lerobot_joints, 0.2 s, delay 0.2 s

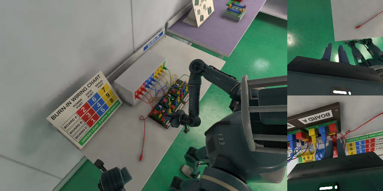R joints 86 20 -133 129 14 -93 -46, 393 -104 90, 78 -5 -63, 6 100 0, 13. L joints 77 81 -60 115 95 -102 12, 381 380 293, 8 -3 -100, -38 -92 0, 22. Torso joints 461. Base. Camera 251 398 1055, 30 -48 -82, -84 -54 1
{"right_j1.pos": 85.5, "right_j2.pos": 20.3, "right_j3.pos": -133.0, "right_j4.pos": 129.0, "right_j5.pos": 14.3, "right_j6.pos": -93.5, "right_j7.pos": -46.3, "right_grip.pos": 12, "left_j1.pos": 77.5, "left_j2.pos": 81.0, "left_j3.pos": -60.1, "left_j4.pos": 115.1, "left_j5.pos": 94.6, "left_j6.pos": -102.0, "left_j7.pos": 11.8, "left_grip.pos": 20, "t1.pos": 461.4, "forward.pos": 0.0, "left.pos": 0.0, "turn_left.pos": 0.0}

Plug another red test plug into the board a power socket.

{"right_j1.pos": 84.7, "right_j2.pos": 20.6, "right_j3.pos": -132.7, "right_j4.pos": 128.4, "right_j5.pos": 13.8, "right_j6.pos": -93.2, "right_j7.pos": -46.8, "right_grip.pos": 0, "left_j1.pos": 77.4, "left_j2.pos": 80.9, "left_j3.pos": -60.1, "left_j4.pos": 115.1, "left_j5.pos": 94.6, "left_j6.pos": -102.0, "left_j7.pos": 11.8, "left_grip.pos": 20, "t1.pos": 461.5, "forward.pos": 0.1, "left.pos": 0.0, "turn_left.pos": 0.0}
